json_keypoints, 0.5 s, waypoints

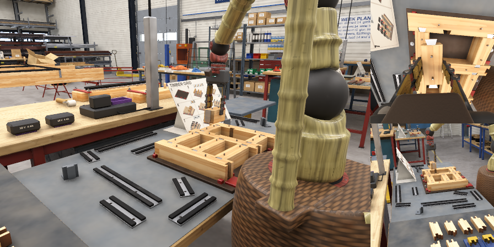R 590 -190 171, -2 7 -100, -94 -34 0, 49. Base. Camera -278 592 436, 78 -56 -27, -58 -82 0
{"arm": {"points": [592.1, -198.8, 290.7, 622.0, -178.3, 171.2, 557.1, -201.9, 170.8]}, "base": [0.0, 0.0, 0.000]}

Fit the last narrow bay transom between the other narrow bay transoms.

{"arm": {"points": [555.0, -233.5, 259.4, 580.2, -217.7, 139.7, 524.6, -230.9, 139.9]}, "base": [0.2, 0.7, 0.000]}
